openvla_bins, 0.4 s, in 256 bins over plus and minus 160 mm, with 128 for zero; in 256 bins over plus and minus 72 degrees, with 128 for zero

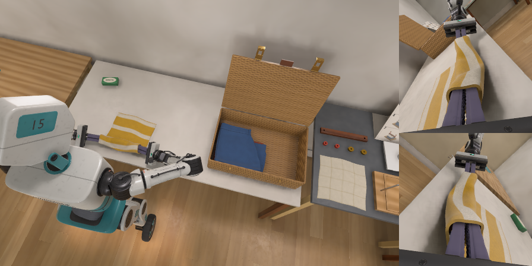R -396 83 1470, -88 -26 41, 21 -97 -15, 4. L -569 41 1486, 95 17 26, -22 97 15, 4. Base. Camera 1412, 3 -44 -90

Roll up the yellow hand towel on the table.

128 135 135 114 127 130 4 127 134 135 115 123 129 0 128 128 128
